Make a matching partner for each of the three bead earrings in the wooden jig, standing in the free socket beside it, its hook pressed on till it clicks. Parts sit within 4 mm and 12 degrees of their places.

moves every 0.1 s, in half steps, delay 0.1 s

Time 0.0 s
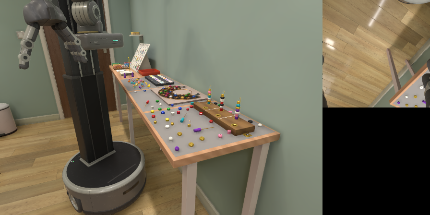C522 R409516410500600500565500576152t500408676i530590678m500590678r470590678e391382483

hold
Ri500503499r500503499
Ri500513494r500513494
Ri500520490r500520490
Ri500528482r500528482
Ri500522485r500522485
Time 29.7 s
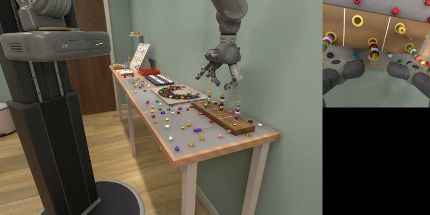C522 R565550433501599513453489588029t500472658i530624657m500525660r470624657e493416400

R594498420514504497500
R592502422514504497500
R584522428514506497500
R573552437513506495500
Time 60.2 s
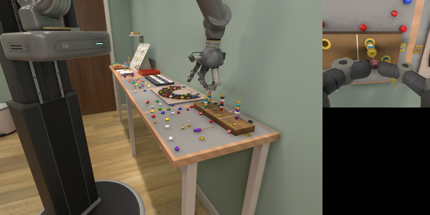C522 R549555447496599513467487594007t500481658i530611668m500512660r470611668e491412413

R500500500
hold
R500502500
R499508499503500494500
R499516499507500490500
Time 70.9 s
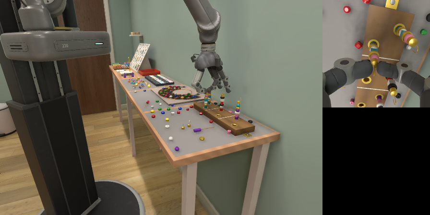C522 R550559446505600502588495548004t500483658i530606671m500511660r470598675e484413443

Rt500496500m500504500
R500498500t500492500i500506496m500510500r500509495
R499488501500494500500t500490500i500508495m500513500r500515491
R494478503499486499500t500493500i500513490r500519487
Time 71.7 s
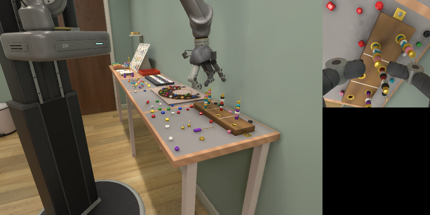C522 R544553449510599500570493571029t500473658i530616664m500525660r470622659e479407443

R437512529493440488500i500507494
R439518528494442486500r500501499
R437518526498442485500r500503497
R437518526500442486500i500502498r500503497
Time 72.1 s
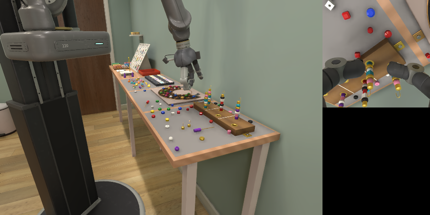C522 R530556455520598502530491595029t500472658i530623659m500525660r470621661e473401443

R439518525502442486500r500505496
R439520525504442487500r500503497
R439520525505442486500
R439520525507442487500r500505496
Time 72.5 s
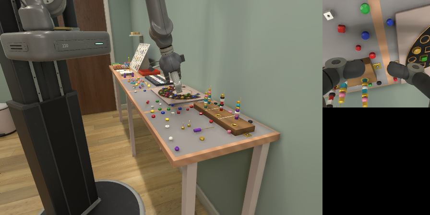C522 R517560462527595515485489598029t500472658i530623659m500525660r470621660e473399439

R439520525508442488500r500503497e533518471
R441520525510440490500e537522469
R443520523512440490500r500504496
R439520525514442491500r500503497
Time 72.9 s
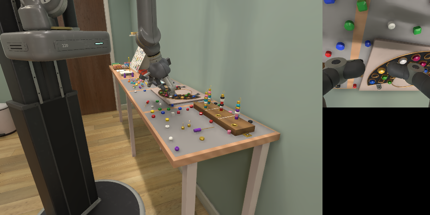C522 R503564468525591532442488580029t500473658i530623659m500525660r470620661e479403435

R439520525514442494500r500503497
R443522523514442497500r500503497
R446524523514442497500r500503497
R448526523515442498500r500503497
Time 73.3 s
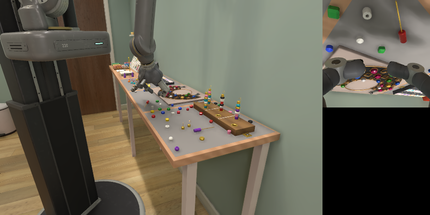C522 R490569474511586550412485545029t500473658i530623659m500525660r470618662e487410431

R451528523514446500500r500503497
R461528518513454501500r500503497
R476524511509468503500
R492520503504484501500r500505496
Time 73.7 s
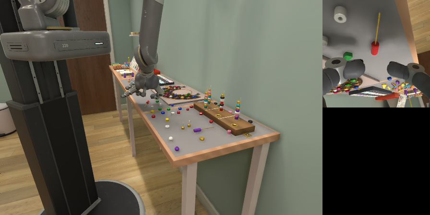C522 R479574479491580559402483508029t500473658i530623659m500525660r470616664e495420427

R499512499r500506495
hold
Rr500505496
Rr500505496
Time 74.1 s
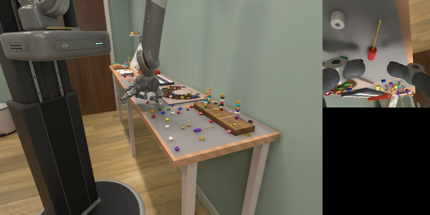C522 R479576479488580559402483503029t500473658i530623659m500525660r470619662e497424426

R500502500t500504500i500502498m500495500r500506495
R500508500t500505500
R500516500m500495500
R500520500t500504500m500495500
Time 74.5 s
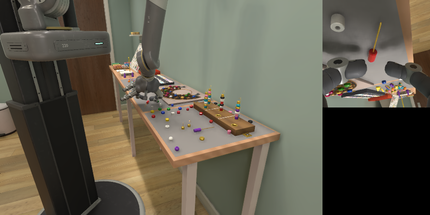C522 R479578479488580559402483503022t500476658i530622659m500521660r470624657e497425426

R500522500t500503500m500495500
R500516500t500503500m500495500
R500508500t500504500m500495500
Rt500504500m500495500
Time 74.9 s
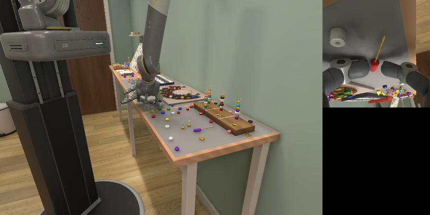C522 R479582479488580559402483503014t500479658i530622660m500516660r470625657e499429427

Rt500504500m500495500
Rt500504500m500495500
Rt500504500m500494500
Rt500500499m500499499
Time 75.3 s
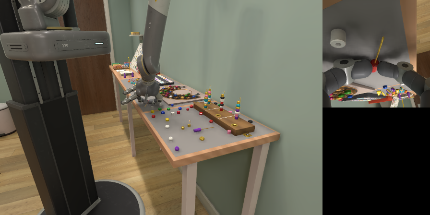C522 R479582479488580559402483503005t500483659i530622660m500511661r470625657e499429427

Rt500501498i500501499m500496497r500498502
R500500500i500498501r500495504
R500492500499506504500t500503499i500497502m500496498r500494505
R500482500498514511500t500503499i500498502r500495505
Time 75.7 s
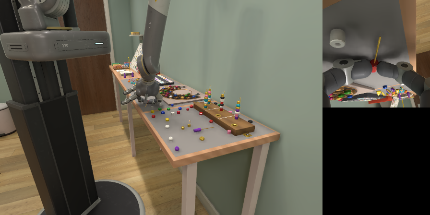C522 R479582479488580559402482504005t500482658i530619662m500511660r470622660e499429427

R503476497498528520500r500493505
R505474491497540530500i500502498
R507476487497544535500r500498501
R509480484498546534500
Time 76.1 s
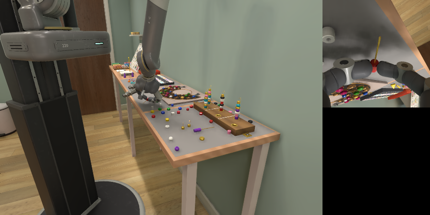C522 R480576478488579560410466527005t500482658i530615665m500511660r470611668e499426420

R512484481497546533500
R513486480495544534500e498496441
R515486478497544533500
R515488478497544533500
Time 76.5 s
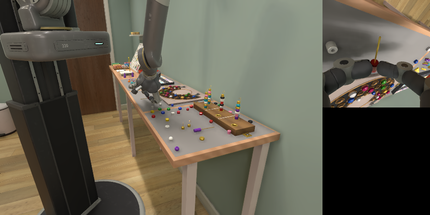C522 R482573474490578562436447556005t500482658i530612668m500511660r470611668e499424406

R515490475498544534500
R518492475498544534500
R518494475497544533500
R515494475495544534500e490502455
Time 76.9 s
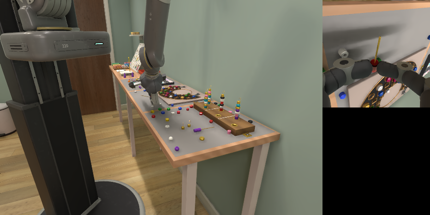C522 R486571469492577564474437573005t500482658i530612668m500511660r470611668e498425392

R515494475498544534500e490500458
R517494473498544534500
R519494471498544534500
R520496472497546533500
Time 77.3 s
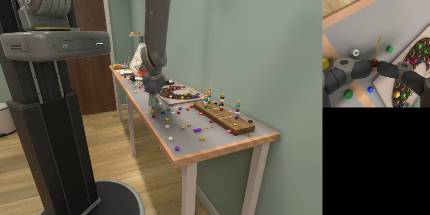C522 R490569463493576565517437576005t500482658i530611668m500511660r470611668e495425382

R519496474497546533500
R520494472497546533500
R523494472497546533500
R526494472498548531500
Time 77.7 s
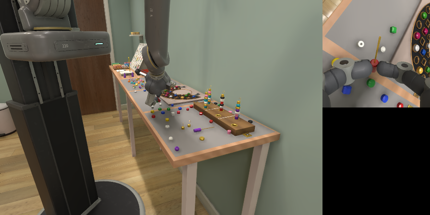C522 R494568457497576565557448564005t500482658i530611668m500511660r470611668e492424377

R527494471498548531500
R529494472498548531500
R532494472498550531500
R533494473500550530500
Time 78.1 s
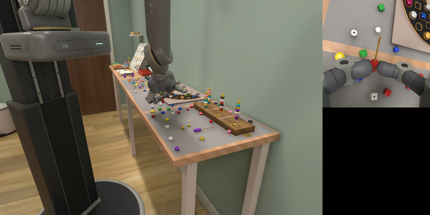C522 R501567451503577564587466537005t500482658i530611668m500511660r470611668e490421375

R534494472499550527500
R536494473499552527500
R542492473501554525500
R544492473499556524500
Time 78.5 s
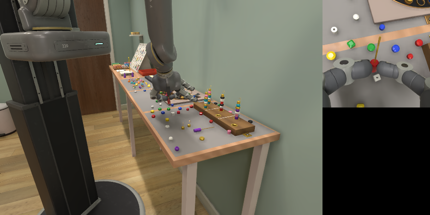C522 R509566444511579561599487499005t500482658i530611668m500511660r470611668e487419372

R549492471499558521500
R551492474502558518500e493488499
R556492473503560514500e501480528
R558492473502560510500e506474552
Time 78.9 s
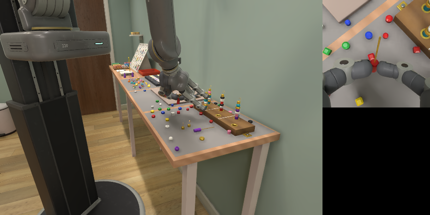C522 R520564438524581554590503456005t500482658i530611668m500511660r470611668e484417369

R561492475502560504500e513472577
R567492475501560499500e516476589
R570492475501556490500e517486581
R567492475499550483500
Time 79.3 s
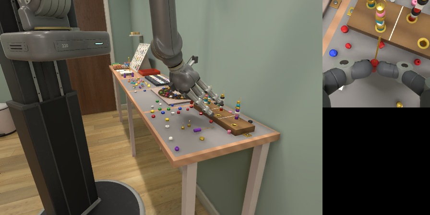C522 R534563432543581540561507421005t500482658i530611668m500511660r470611668e487412383

R567496475498548479500
R573502475498546470500
R569514476495540465500e544556555
R552530480492532465500
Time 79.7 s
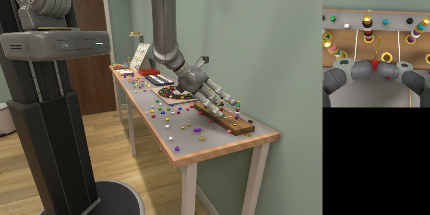C522 R550562426568571520530499405005t500482658i530611668m500511660r470611668e492415395

R534538488490522469500
R514534494492512479500
R503522500
hold
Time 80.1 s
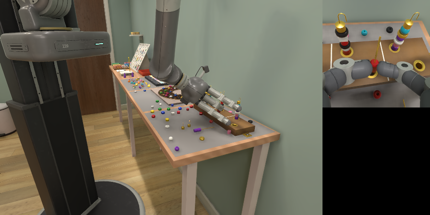C522 R557569423581558507515490402005t500482658i530611668m500511660r470611668e501430401

R499502501
hold
hold
R499506501506502500500
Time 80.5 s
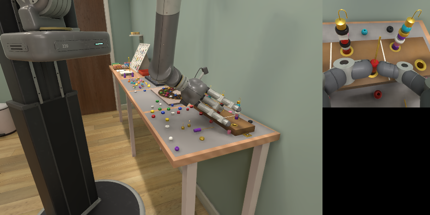C522 R557570423581558507515490402005t500482658i530611668m500511660r470611668e502432401

R500512500508502500500
R501512499506500500500
R500512500
R499514501499500501500
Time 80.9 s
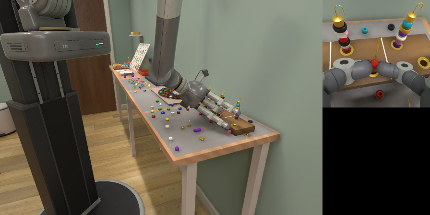C522 R557572423582557508514494401005t500482658i530611668m500511660r470611668e503435399

R500514500494500500500
R500512500493500499500
R499510501493500499500
hold
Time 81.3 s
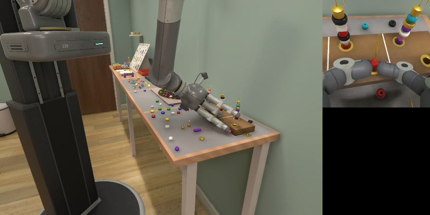C522 R557575423582558506514490402005t500482658i530611668m500511660r470611668e504438401

R500502500
hold
hold
Rt500502499i500504497m500497499r500505497
Rt500501500i500502499m500499500r500502499
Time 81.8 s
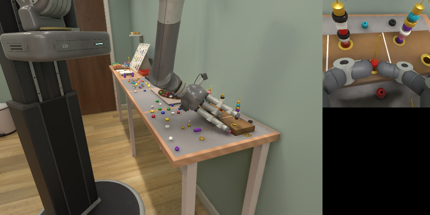C522 R557575423582558505514489402005t500482658i530611668m500511661r470611668e504438402

Rt500499500i500501500m500501500r500499500
Rt500497500m500502500r500498502
Rt500496500m500504500r500497502
Rt500494500i500501499m500508500r500502499
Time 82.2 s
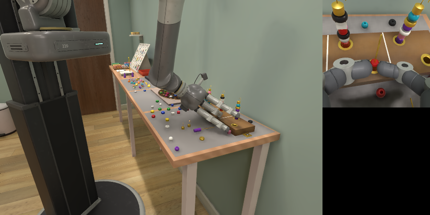C522 R557575423582558505514489402006t500482658i530612667m500512661r470611668e504438402

Rt500490500i500507494m500513499r500508494
Rt500493499i500510492r500511492
Rm500507500r500507494
Ri500508494r500506495
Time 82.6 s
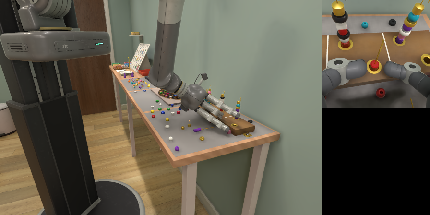C522 R557575423582558505514489402025t500474658i530613667m500522660r470617664e504438402

Ri500505496r500505495
Rt500500501i500505496
Ri500505495r500502498
Rr500503497
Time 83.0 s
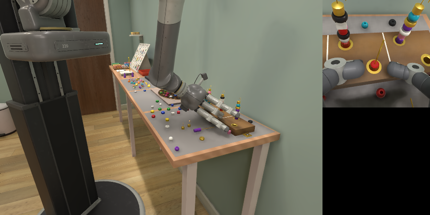C522 R557575423582558505514489402029t500472657i530620661m500525660r470621660e504438402

R499498499i500504496r500503497
R496490496500500503500r500505496
R487482491500500508500r500503497
R467482474498500520500e478442506
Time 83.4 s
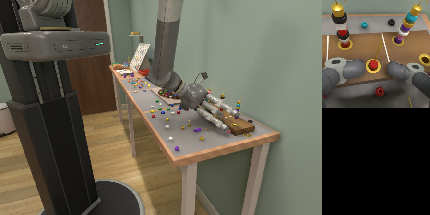C522 R556574423581559505514489402029t500472658i530621661m500525660r470620661e504437401

R446486458495502531500r500505496e469426501
R430492446494502538500i500505496r500505496e463422493
R421496438494502544500
R420500436495504547500
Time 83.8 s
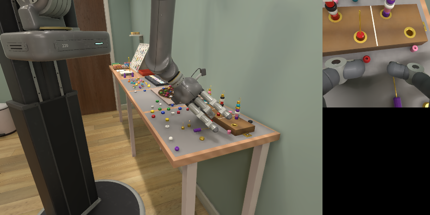C522 R543572413564576503516490402029t500472658i530623659m500525660r470623659e498423401

R421500438495504547500i500501499
R420502436495502547500
R421502438495502547500
R423504439496502545500
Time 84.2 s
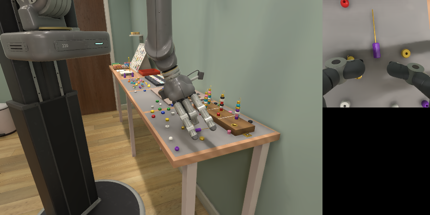C522 R525573399535594499516492402029t500472658i530625657m500525660r470625657e490411398

R430508443496502543500
R442512451496502537500
R455516463495502528500
R472518480496502519500
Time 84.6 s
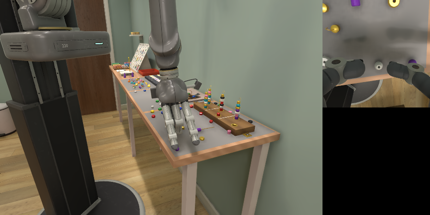C522 R510575388508600496517495402029t500472658i530625657m500525660r470625657e487408396

R487516491498500511500
R498510496499500504500
hold
hold
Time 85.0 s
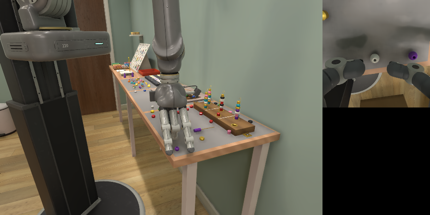C522 R507578386501600495516495402029t500472658i530625657m500525660r470625657e490411398

hold
R500508500t500505500m500495500
R499516499
R499518499m500495500
R501518499t500504500m500495500
